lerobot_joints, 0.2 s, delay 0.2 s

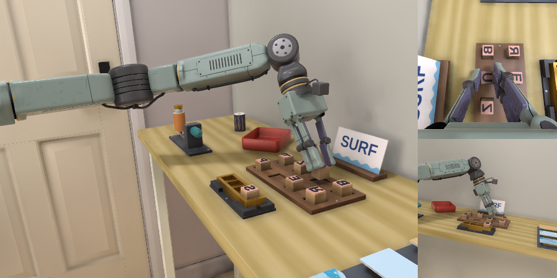R joints 5 88 75 46 75 81 56, 804 -437 57, -14 -51 -85, -96 27 0, 25. Torso joints 618. Camera 247 -811 303, 57 77 -28, 79 -61 -7
{"j1.pos": 4.6, "j2.pos": 88.4, "j3.pos": 75.4, "j4.pos": 46.2, "j5.pos": 75.1, "j6.pos": 81.2, "j7.pos": 56.1, "grip.pos": 21, "t1.pos": 617.6}

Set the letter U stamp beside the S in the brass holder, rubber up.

{"j1.pos": -4.1, "j2.pos": 91.6, "j3.pos": 77.6, "j4.pos": 66.1, "j5.pos": 79.5, "j6.pos": 73.6, "j7.pos": 27.2, "grip.pos": 14, "t1.pos": 617.6}
